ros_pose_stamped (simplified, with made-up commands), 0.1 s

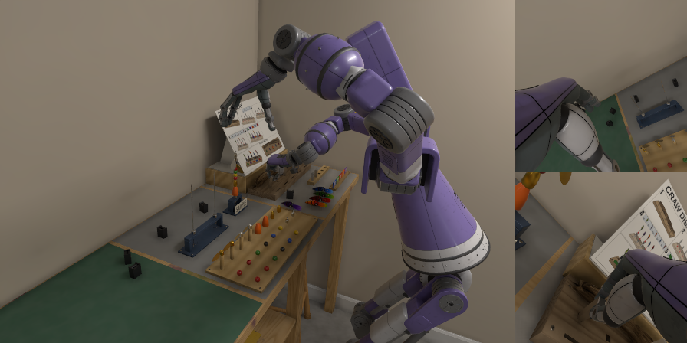R 525 -238 88, 25 -32 -91, 94 -15 31, 2, tips 16 35 125, 17 57 126, 7 45 63, -10 43 56. L 433 299 463, 0 0 -100, -100 0 0, 96, tips 15 12 123, 21 -106 124, 4 -106 125, -13 -107 122. Base. Camera 118 1155 711, 30 -88 -38, -94 -33 3
right_pose: {position: {x: 0.5250, y: -0.2384, z: 0.0877}, orientation: {x: 0.758, y: 0.619, z: -0.002, w: 0.207}}
right_gripper: {position: 0.0015}
right_thumb: {thumb_x: 0.0156, thumb_y: 0.0345, thumb_z: 0.1247}
right_index: {index_x: 0.0165, index_y: 0.0569, index_z: 0.1261}
right_middle: {middle_x: 0.0068, middle_y: 0.0453, middle_z: 0.0632}
right_ring: {ring_x: -0.0100, ring_y: 0.0432, ring_z: 0.0560}
left_pose: {position: {x: 0.4335, y: 0.2989, z: 0.4626}, orientation: {x: -0.707, y: 0.707, z: -0.001, w: 0.000}}
left_gripper: {position: 0.0960}
left_thumb: {thumb_x: 0.0150, thumb_y: 0.0120, thumb_z: 0.1231}
left_index: {index_x: 0.0211, index_y: -0.1057, index_z: 0.1242}
left_middle: {middle_x: 0.0040, middle_y: -0.1062, middle_z: 0.1253}
left_ring: {ring_x: -0.0126, ring_y: -0.1069, ring_z: 0.1215}
base: {forward: 0.0000, left: 0.0000, turn_left: 0.000}

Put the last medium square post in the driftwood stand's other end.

right_pose: {position: {x: 0.5279, y: -0.2441, z: 0.0881}, orientation: {x: 0.764, y: 0.624, z: 0.000, w: 0.162}}
right_gripper: {position: 0.0000}
right_thumb: {thumb_x: 0.0170, thumb_y: 0.0438, thumb_z: 0.1223}
right_index: {index_x: 0.0178, index_y: 0.0470, index_z: 0.1229}
right_middle: {middle_x: 0.0068, middle_y: 0.0453, middle_z: 0.0631}
right_ring: {ring_x: -0.0099, ring_y: 0.0433, ring_z: 0.0560}
left_pose: {position: {x: 0.4334, y: 0.2986, z: 0.4627}, orientation: {x: -0.707, y: 0.707, z: -0.001, w: 0.000}}
base: {forward: 0.0000, left: 0.0001, turn_left: 0.000}
